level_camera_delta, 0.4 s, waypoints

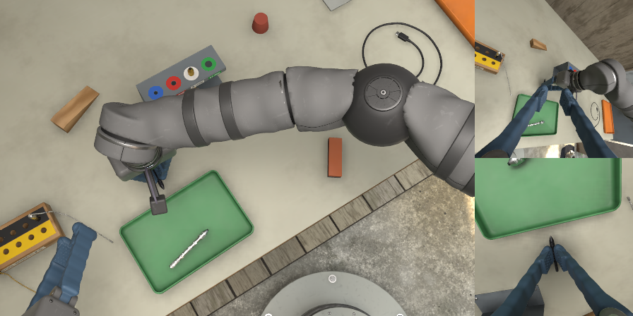R -151 882 223, -2 100 2, -87 0 -49, 2. L -218 668 72, 5 59 81, 67 -62 41, 24. Camera 897, 0 96 28, 100 0 0

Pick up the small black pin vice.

R502501497500500499514 L500500500
